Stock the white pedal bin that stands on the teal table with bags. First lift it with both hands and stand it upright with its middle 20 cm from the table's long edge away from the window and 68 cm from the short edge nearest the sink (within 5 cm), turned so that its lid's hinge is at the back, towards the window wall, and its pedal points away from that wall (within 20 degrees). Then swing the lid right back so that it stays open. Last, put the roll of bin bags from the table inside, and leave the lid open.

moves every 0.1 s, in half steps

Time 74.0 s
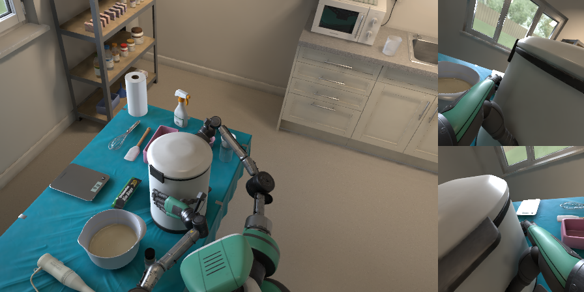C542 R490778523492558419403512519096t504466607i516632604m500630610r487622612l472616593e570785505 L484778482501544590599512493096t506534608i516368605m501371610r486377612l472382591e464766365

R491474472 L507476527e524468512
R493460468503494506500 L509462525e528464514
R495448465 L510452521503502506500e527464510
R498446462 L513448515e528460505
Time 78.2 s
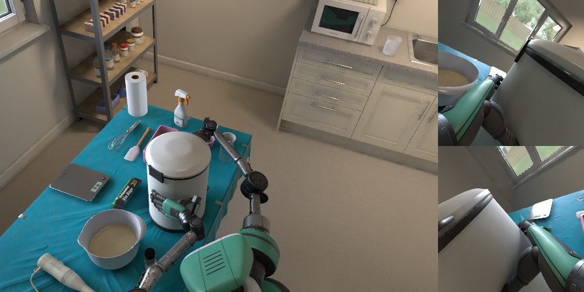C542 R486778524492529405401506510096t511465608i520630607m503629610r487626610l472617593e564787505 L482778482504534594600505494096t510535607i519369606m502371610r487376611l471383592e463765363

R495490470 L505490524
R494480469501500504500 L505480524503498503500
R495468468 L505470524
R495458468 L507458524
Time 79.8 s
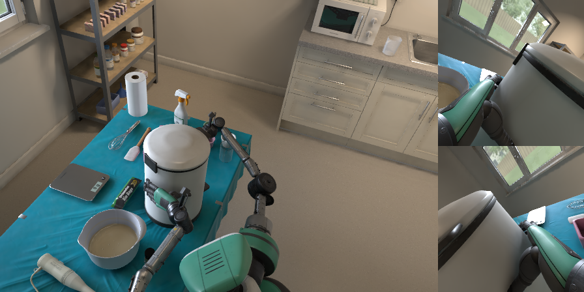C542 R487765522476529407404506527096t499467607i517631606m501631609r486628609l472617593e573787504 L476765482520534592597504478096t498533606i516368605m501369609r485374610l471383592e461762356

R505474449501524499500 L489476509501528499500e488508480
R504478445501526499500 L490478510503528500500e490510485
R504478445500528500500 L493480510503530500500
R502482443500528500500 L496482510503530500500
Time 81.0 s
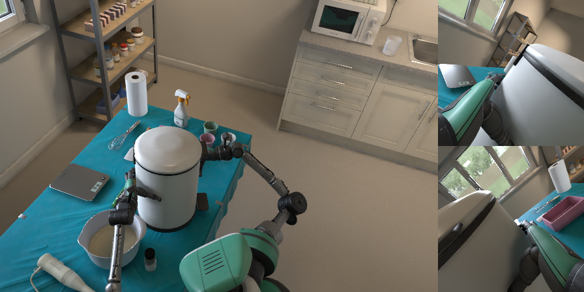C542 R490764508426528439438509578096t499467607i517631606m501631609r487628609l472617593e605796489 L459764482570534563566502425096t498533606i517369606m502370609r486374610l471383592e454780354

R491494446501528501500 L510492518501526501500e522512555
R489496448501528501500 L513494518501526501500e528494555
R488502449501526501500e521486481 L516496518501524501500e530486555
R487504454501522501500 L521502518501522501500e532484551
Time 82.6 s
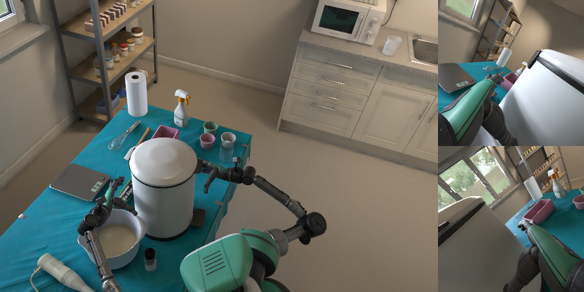C542 R502777504413530460459501591096t506464605i519631606m503632608r487631604l471620590e622802468 L441778476582535546547506412096t505536605i519369606m502368607r486370605l470377586e460785367

R542490497525480502500t509500501 L447494448499492510500t510501501r501498498
R542486494527478501500t506500501l499504496 L447490443497490511500t507500501
R544484490528476502500t504500501r500499500 L454488436497488514500i501501501e469492428
R545484488528476502500l499504495 L459488430499488518500t503500500e469490417
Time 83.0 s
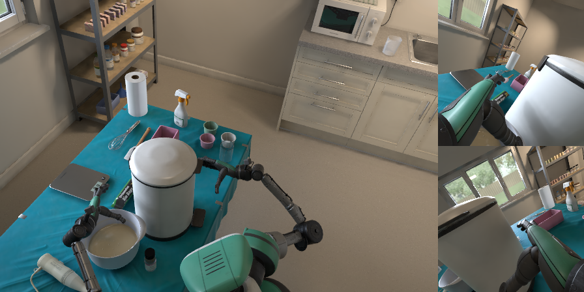C542 R510776503419537454446485583096t514464606i521630606m503631608r487631604l470623586e621812466 L431777466575542550552508415096t514536606i521370606m504369608r487369605l469375584e454785355

R542484485528476502500t501500500 L464490426499488521500e473492413
R538484484528476500500m501499501 L466494425499488521500l500500499e480494414
R535484481528476500500 L466490425499486521500
R536484477527476501500 L471488424497486523500
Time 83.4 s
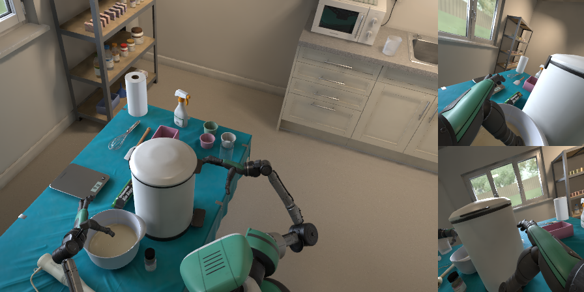C542 R519773499427547450433469568096t515464606i521630606m504630608r487630604l469625583e618817468 L423776450562553557559516421096t515536606i521370607m504369608r487369605l469376583e450783336

R535488473527478501500 L471492424496484521500l501501502
R532492470530480501500 L471494424497484520500l501501502
R529496464530480501500e486520506 L474494424496484518500e509486422
R528496460530480501500 L474494424493482516500l500499499
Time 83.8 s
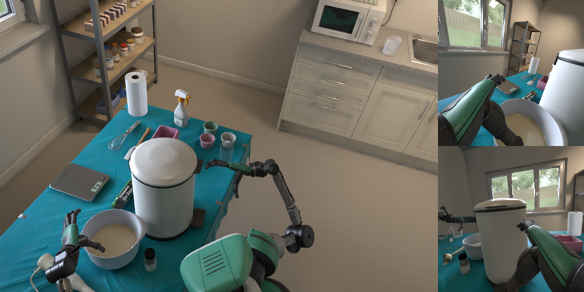C542 R527772491436559451424455546096t515464606i521630606m504630609r487630604l469625583e616821469 L415775432544564563566524429096t515536606i521370607m504369608r487369605l470376585e450781319

R525496460528478502500 L475494425492480514500
R521496462525478502500 L475496425493480513500
R516494463523478503500 L478498431492480511500
R514494466520480503500 L481498439493482510500
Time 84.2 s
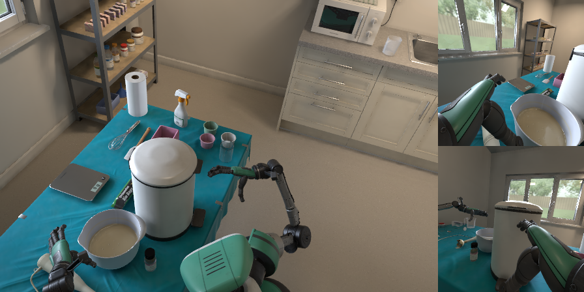C542 R531772484441566453419447527096t515464606i521630606m504630609r487630604l469625583e613824470 L410775418530570565573527437096t515536606i521370607m504369608r487369605l469375583e454779304

R511496474517482503500 L485496452493486507500e519486460
R508498480513486501500e500496506 L490498462494488506500
R506496489e506494500 L494498477
hold
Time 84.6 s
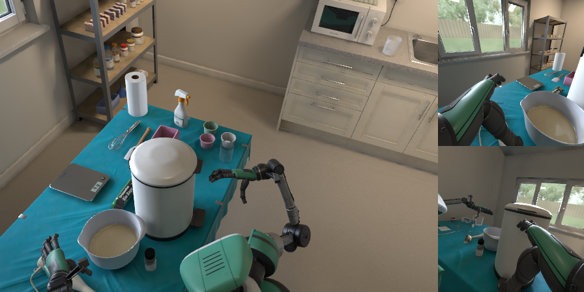C542 R533771479445570454418445514096t515464606i521630606m504630609r487630604l469625583e613823471 L407775410521574565577528443096t515536606i521370607m504369608r487369605l469375583e457777297

R500498500500500500500 L500496500
hold
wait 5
Rt505503502m500501500
Rt533524511i502504498m500503500r500501500
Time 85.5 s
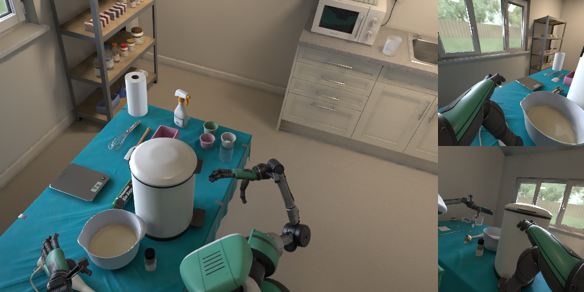C542 R533771480445570454418445514096t516464607i521630606m504630609r487630604l469625583e613823472 L407775410521574564577528443096t515536606i521370607m504369608r487369605l469375583e457777298

Rt559556505i504508495m500510500r499502500l498499501
Rt560586486i505509494m500519496r497509497l495499501
Rt526599465i504509493m500517494r496509496l493498502
Rt485585461m500508497r496509495l493499501
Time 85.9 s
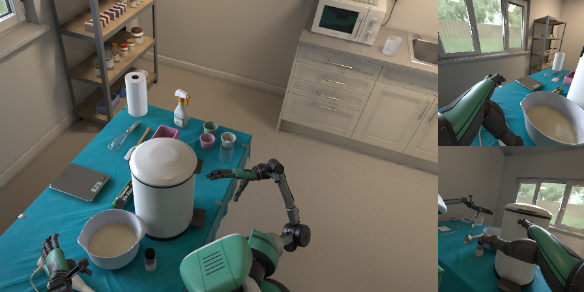C542 R533771480445570454418445514093t585535605i525640601m504648606r485638602l466624584e613823472 L407775410521574564577528443096t515536606i521370607m504369608r487369605l469375583e457777298

Rt472548478m500502499
Rt480518495m500501499r499503498l498499500
Rt488506499i500500499l499501499
R492496500t492503500l500500499
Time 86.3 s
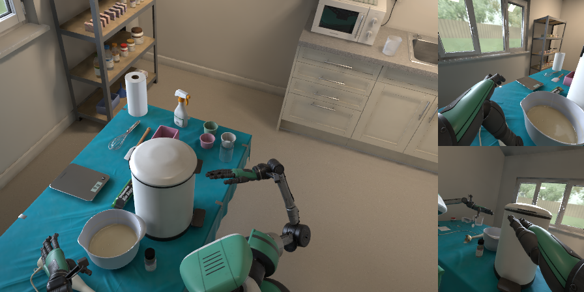C542 R533771480445570454418445514032t562601575i527644597m504653603r482645598l460623585e613823472 L407775410521574564577528443096t515536606i521370607m504369608r487369605l469375583e457777298

R473492502t495503499i500500499l500499500
R462486502t499501500l500499501 L500498500
R462482502
R472474503i500500501e500464520
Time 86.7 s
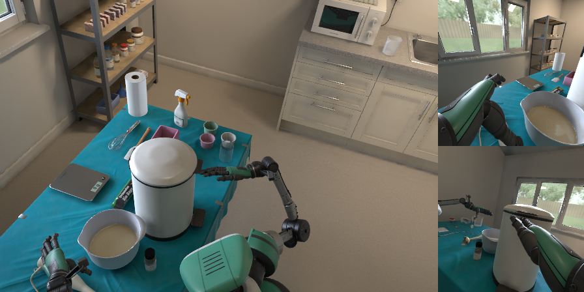C542 R526769480446570454418445513030t557603574i527643596m504653602r482645598l460623585e612819476 L407775410521574564577528443096t515536606i521370607m504369608r487369605l469375583e457777298

R487464502t501500500e504462515 L501498499
R497458500t498501500e499464518
R499454499t500500499
R494448500500500500500t499500500
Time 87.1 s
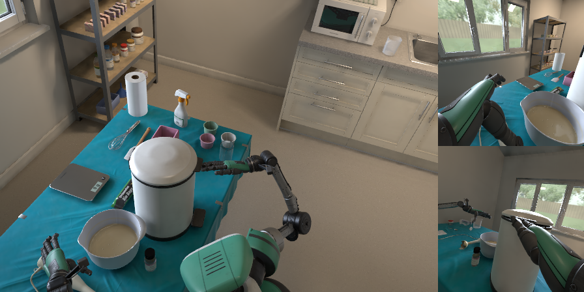C542 R524760480446570454418445513029t557604574i526642599m504653602r482645598l460623585e611811480 L407775410521574564577528443096t515536606i521370607m504369608r487369605l469375583e457777298

R493440502t499500500
R484430502500502497500
R475418503501502496500i500502498
R462414505501502496500i500502497
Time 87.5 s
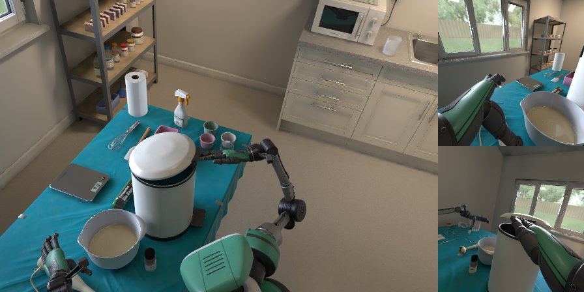C542 R522748481446571454417446514029t556604574i527642599m504653602r482645598l460623585e604800490 L407775410521574564577528443096t515536606i521370607m504369608r487369605l469375583e457777298

R451414505501502496500i500500499
R444416506503504494500i500501498
R441418506501504493500i500500499m500502497
R435420507501504493500i500499500m500503497e375430531
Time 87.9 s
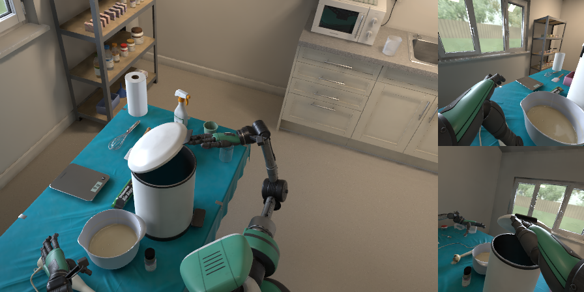C542 R511730482448573456415449515027t556604574i527641600m504651604r482645598l460623585e582785502 L407775410521574564577528443096t515536606i521370607m504369608r487369605l469375583e457777298

R432422507503504494500e384422513
R429424507504504493500i500504495m500503497
R425428508504504493500
R421436510503504494500m501503496
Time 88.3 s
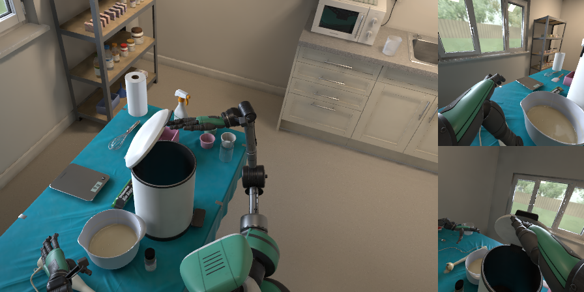C542 R494712484452577458412455516028t556604574i526640602m504653603r482645598l460623585e558768502 L407775410521574564577528443096t515536606i521370607m504369608r487369605l469375583e457777298

R418444510503504494500
R414452511503504494500
R411462511
R415474512501504499500m500501499
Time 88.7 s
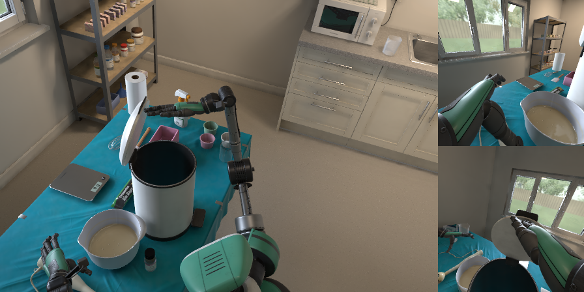C542 R476702486456580459410459517029t556604574i526640601m505655600r482645598l460623585e543754493 L407775410521574564577528443096t515536606i521370607m504369608r487369605l469375583e457777298

R425482514m500500499
R439488511m500499500
R452494509m500499501
R469496506
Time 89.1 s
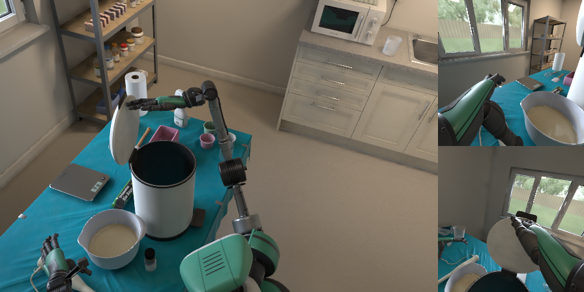C542 R462700489456580459410460518028t556604574i526640601m505654600r482645598l460623585e535747485 L407775410521574564577528443096t515536606i521370607m504369608r487369605l469375583e457777298

R487498502m500499502
R499498501
hold
R500498500501500499500
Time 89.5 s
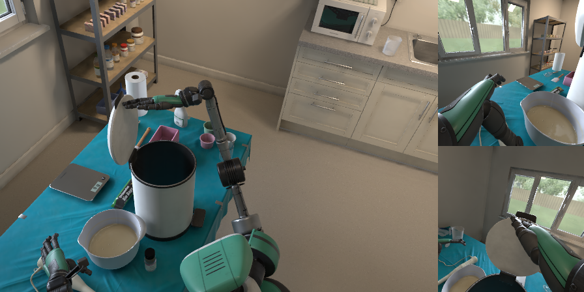C542 R460700489455580460411459518028t556604574i526640601m505653602r482645598l460623585e534746484 L407775410521574564577528443096t515536606i521370607m504369608r487369605l469375583e457777298

Rm499500500
hold
hold
Rt503498501i500501498
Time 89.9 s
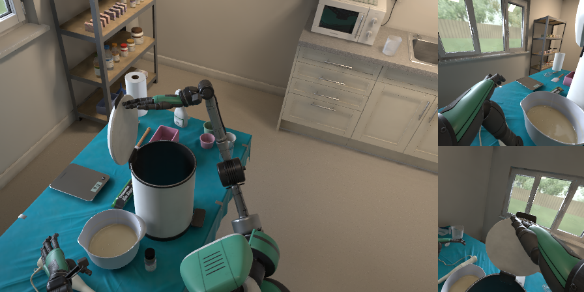C542 R460699489456580460410460518028t556604574i526640601m504653602r482645598l460623585e534746484 L407775410521574564577528443096t515536606i521370607m504369608r487369605l469375583e457777298

Rt518481512i499493507m500494506r501498502
Rt521453530i497480516m500482514r502490510l502497504
Rt499426543i496476517m500470519r503483514l505493508
Rt455412538i497476513m500464514r504474518l509487513
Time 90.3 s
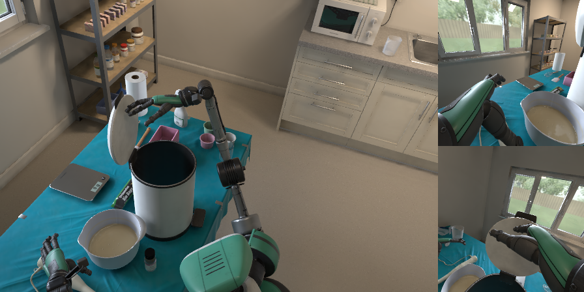C542 R460699489456580460410460518063t570544613i522616620m504627620r485631610l464618591e534746484 L407775410521574564577528443096t515536606i521370607m504369608r487369605l469375583e457777298

Rt442432519m500473508r503478512l509485513
Rt461461503r502482508l506490508
Rt484483497r501489504
Rt494493498i500503499l501498501
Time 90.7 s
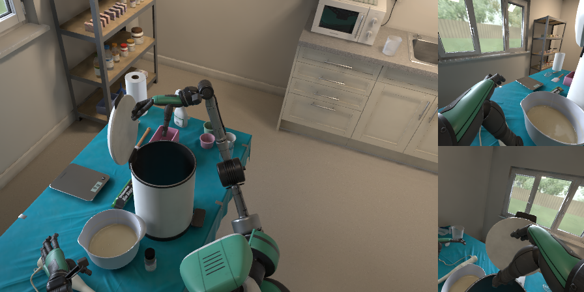C542 R460699489456580460410460518096t520489624i521602625m504607625r487608621l471605602e534746484 L407775410521574564577528443096t515536606i521370607m504369608r487369605l469375583e457777298

R514500505t494506500i500497500m500494500r500492500l501495503e516504510
R536502518i500491500m500488500r500488500l501492504
R547510538t498508500m500488500r500489500l501492504
R539526560501502501500t499505500i500500498m499495500r500495500
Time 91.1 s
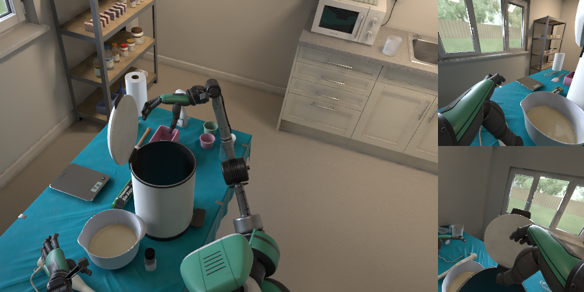C542 R467701494455580461411459518081t515498624i521593626m504595625r488595622l472596606e538747487 L407775410521574564577528443096t515536606i521370607m504369608r487369605l469375583e457777298

R522542577501504501500t500502500i500503499r500498500l500500501
R508550586501506501500t500502500i500499500m500499500l500499501
R503552589501508501500m500498500
R500554589501508501500
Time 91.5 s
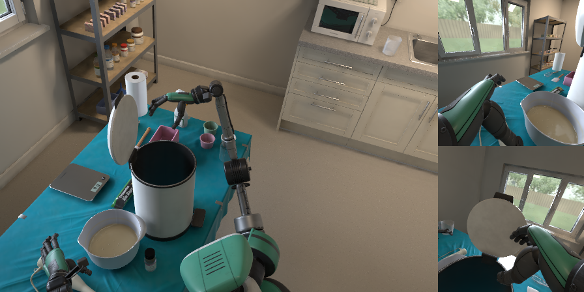C542 R468712513453580464412458522078t515500624i521593625m504594625r488594622l472595607e541754493 L407775410521574564577528443096t515536606i521370607m504369608r487369605l469375583e457777298

R500556589500510503500
R500558589497512506500
R497562586496512507500
R494566581494512509500
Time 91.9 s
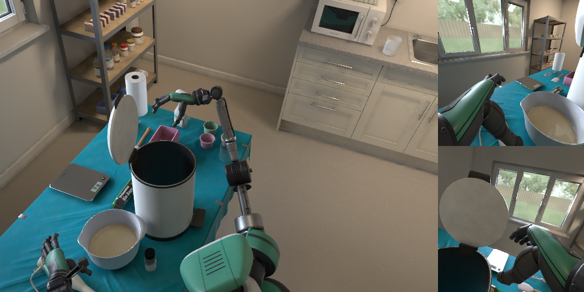C542 R468725532446577466416455530078t515500624i521593625m504593625r488594622l472595607e544762497 L407775410521574564577528443096t515536606i521370607m504369608r487369605l469375583e457777298

R490576568493510507500e523552528
R482586555490508504500e523558525
R474592539487504502500e519556521
R468596524487500499500
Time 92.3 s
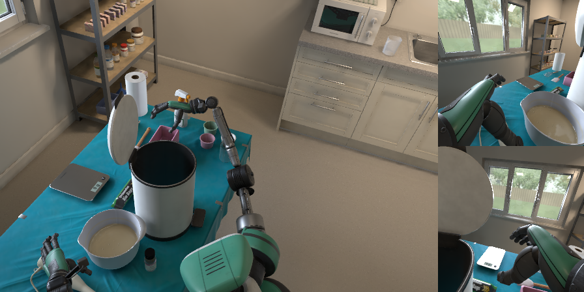C542 R463744543443573463419456538078t515500624i521593625m504593625r488594622l472595607e548773503 L407775410521574564577528443096t515536606i521370607m504369608r487369605l469375583e457777298

R465598516487496499500
R463598512486496497500
R460598506484496496500
R459598499484494496500
